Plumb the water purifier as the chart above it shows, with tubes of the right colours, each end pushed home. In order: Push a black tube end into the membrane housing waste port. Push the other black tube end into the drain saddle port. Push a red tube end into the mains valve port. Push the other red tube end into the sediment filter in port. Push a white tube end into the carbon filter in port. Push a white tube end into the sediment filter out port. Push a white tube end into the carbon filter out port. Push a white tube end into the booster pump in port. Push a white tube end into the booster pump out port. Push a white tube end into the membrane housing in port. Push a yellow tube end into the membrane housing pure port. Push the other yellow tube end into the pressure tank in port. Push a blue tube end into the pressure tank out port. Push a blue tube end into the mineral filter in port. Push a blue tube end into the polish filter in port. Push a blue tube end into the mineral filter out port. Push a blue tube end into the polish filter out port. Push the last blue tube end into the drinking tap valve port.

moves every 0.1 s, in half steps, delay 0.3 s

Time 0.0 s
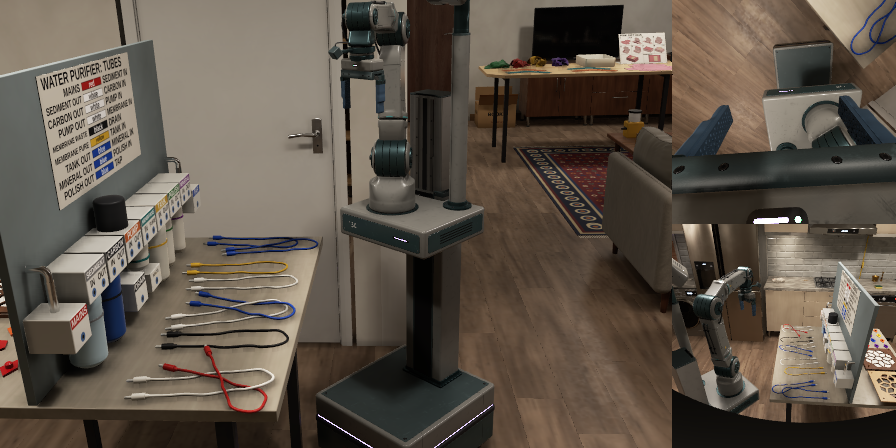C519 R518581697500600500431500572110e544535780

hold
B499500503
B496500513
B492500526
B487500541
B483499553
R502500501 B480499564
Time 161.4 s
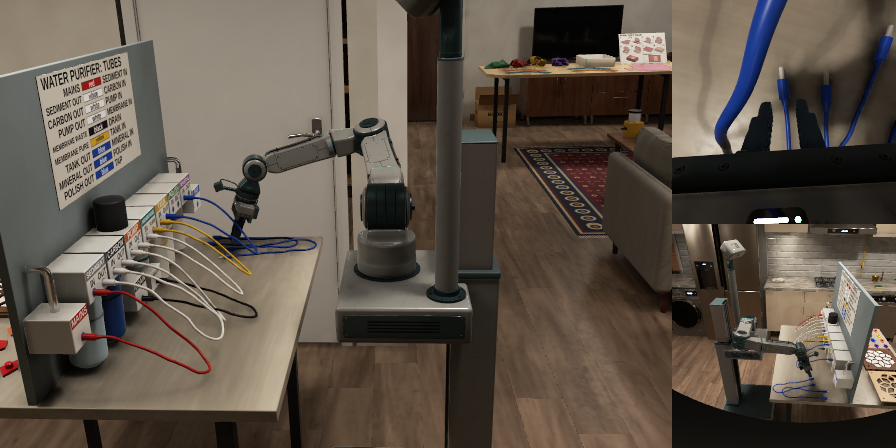C519 R420681725467594491474500596023e525606734

R480550493e472532505
R481544497500496500500e478532505
R487536495e482526503
R492526497
R496514500
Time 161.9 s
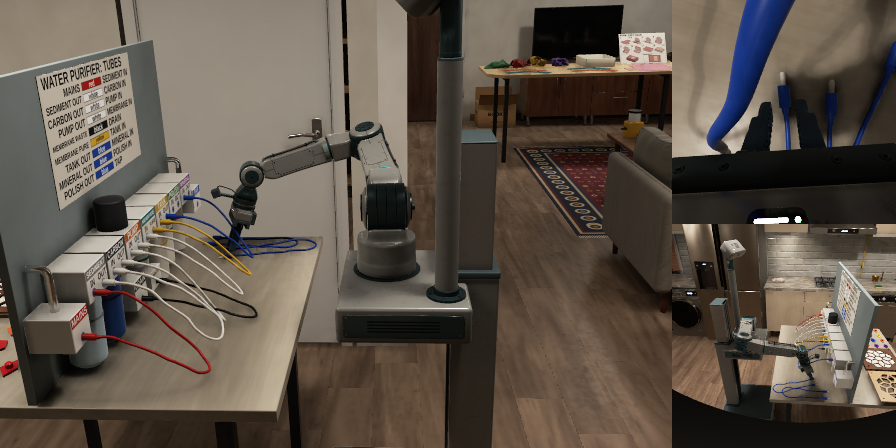C519 R417688724468594490471500596023e521611735

hold
hold
hold
hold
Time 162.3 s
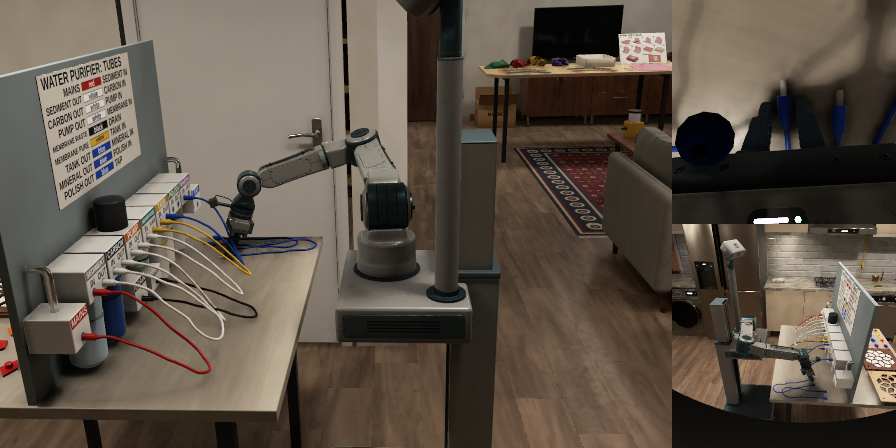C519 R416692724467594490470500595024e519614735

R499502498502500499476
hold
hold
hold
R502488504
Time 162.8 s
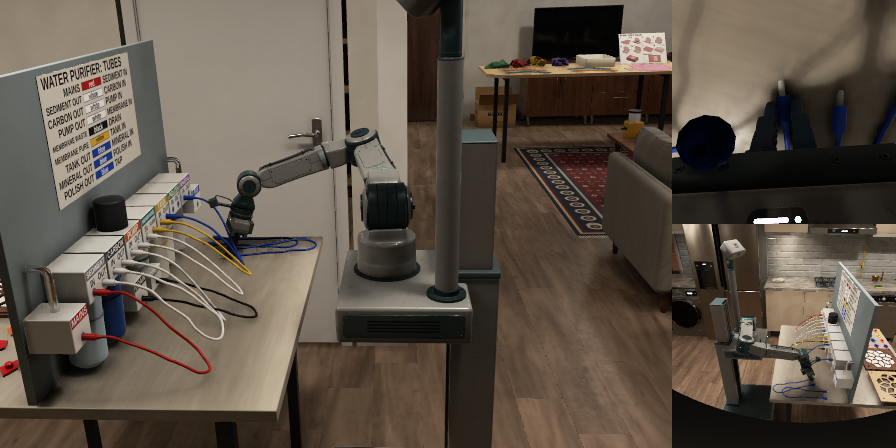C519 R416692723468594490470500595012e519613735

R508464508498500501500
R512438523498502501500e523474497
R516424548500504500500e527476497
R517422571499506498500
R517424582499508498500
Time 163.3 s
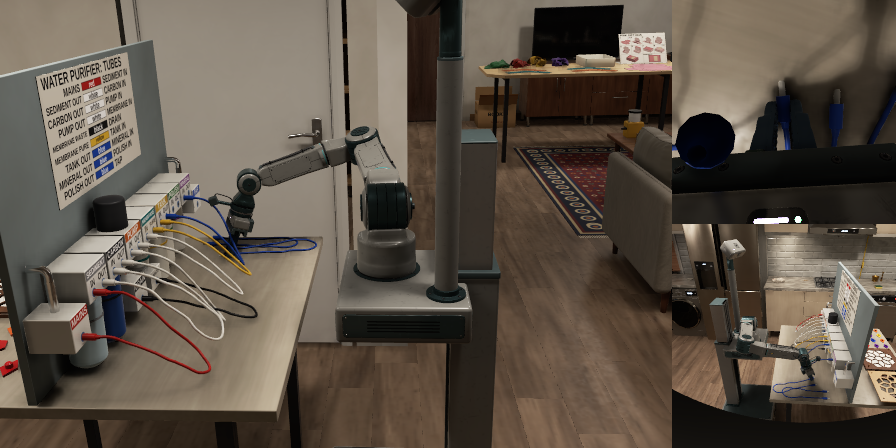C519 R416688724467594490470500595012e521610735

R518418573500510500500
R520406552500512500500e519460490
R523394529500514500500e522452486
R522388510500514500500e523444482
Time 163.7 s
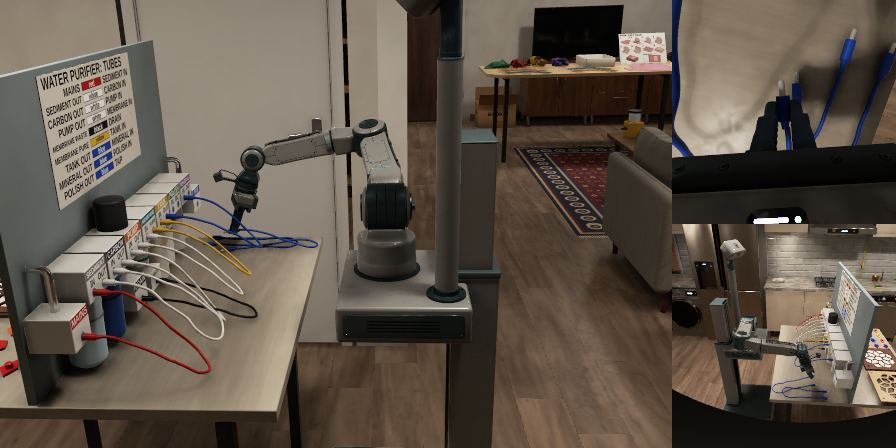C519 R420673739468594491475500597012e526604734

R517388489500512500500e519436477
R511394469500512500500e512434473
R500410444500514500500e505438472
R488434420500514500500e495442472
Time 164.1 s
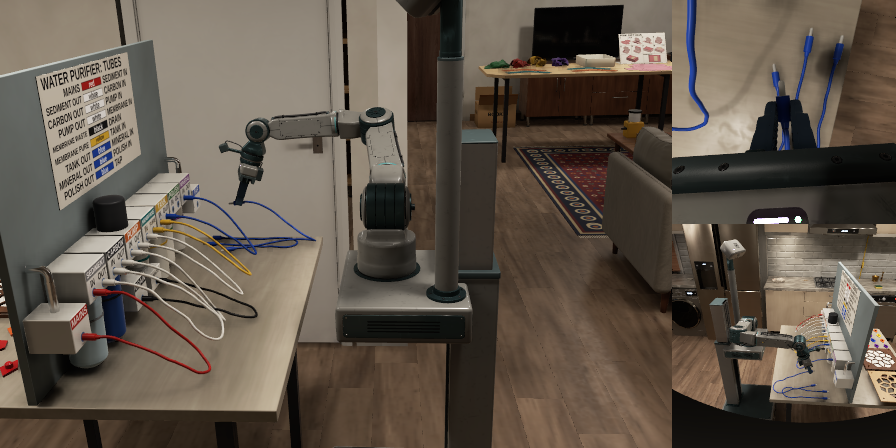C519 R423654744467594494483500599012e529597732

R476460402500514500500e484446472
R468480394500512500500e473452472
R463496392500512500500e462458472
R459504392499512498500e454462474
